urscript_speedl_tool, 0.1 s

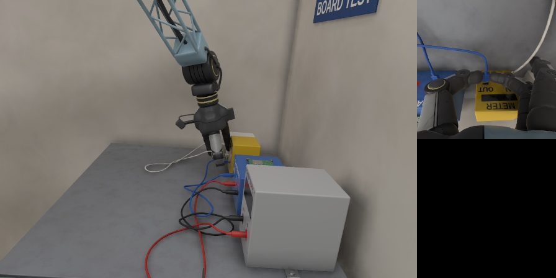R 61 333 887, 27 96 6, 0 -6 100, 11, tips 0 -19 157, 30 96 176, 0 15 160, -30 100 174. Camera 378, 2 29 96, 100 -7 0

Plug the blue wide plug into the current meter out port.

speedl(in_tool([-0.004, -0.001, 0.010, -0.01, -0.14, 0.07]), a=5)
rq_move(255)
set_thumb([0.000, 0.000, 0.000])
set_index([0.000, 0.000, 0.000])
set_middle([0.000, 0.000, 0.000])
set_ring([0.000, 0.000, 0.000])
